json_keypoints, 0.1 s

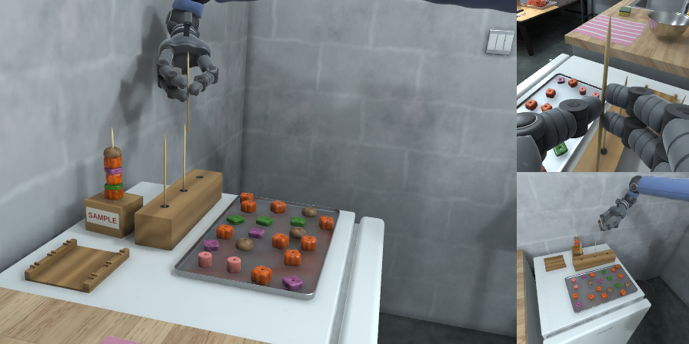R 861 -284 259, -26 87 -42, 96 28 -2, 0, tips 0 -12 176, 15 10 177, -15 10 178. Base. Camera 625 708 419, 8 -95 -31, -99 -11 6
{"arm": {"points": [891.8, -388.2, 309.4, 851.2, -286.7, 259.1, 870.4, -281.1, 258.7], "thumb": [0.0, -11.7, 176.0], "index": [15.2, 10.1, 177.5], "middle": [-15.2, 9.6, 177.9]}, "base": [0.0, 0.0, 0.000]}

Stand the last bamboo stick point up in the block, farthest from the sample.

{"arm": {"points": [884.6, -423.1, 259.8, 842.7, -311.9, 240.3, 862.0, -306.4, 240.3], "thumb": [0.0, -3.0, 172.2], "index": [15.2, 3.2, 174.8], "middle": [-15.2, 3.1, 175.0]}, "base": [0.0, -0.1, 0.000]}
